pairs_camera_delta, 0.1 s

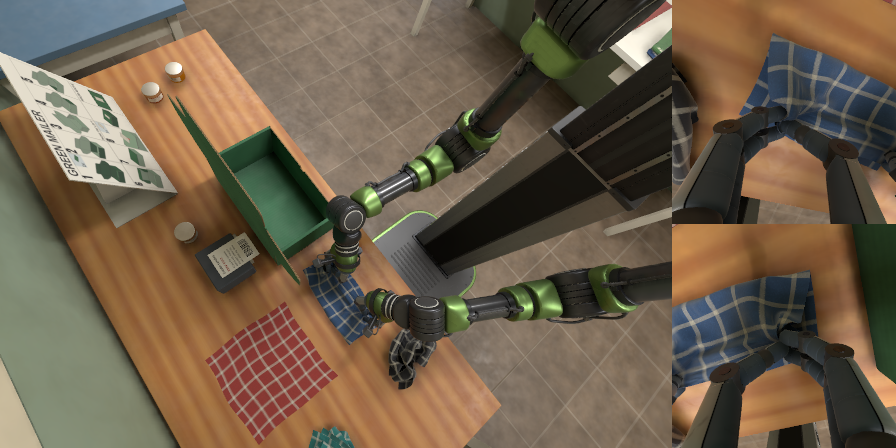R -7 131 904, -25 41 88, -38 -88 30, 0, tips 0 -4 140, 12 4 144, -12 6 145. L 83 249 874, -26 41 88, -77 -63 7, 0, tips 0 5 141, 12 -6 145, -12 -5 144. Base. Camera 934, 12 -32 -94

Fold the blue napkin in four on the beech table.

R: position x=+5 y=-1 z=+7 rotation rx=+1.8 ry=+2.3 rz=-0.5 thumb thumb_x=+0 thumb_y=+19 thumb_z=-11 index index_x=+0 index_y=-16 index_z=-9 middle middle_x=+0 middle_y=-18 middle_z=-10 | L: position x=+1 y=+4 z=+6 rotation rx=+1.8 ry=+2.3 rz=-0.5 grip=+1 thumb thumb_x=+0 thumb_y=-20 thumb_z=-12 index index_x=+0 index_y=+18 index_z=-9 middle middle_x=+0 middle_y=+14 middle_z=-8 | base forward=+0 left=+0 turn_left=+0.0
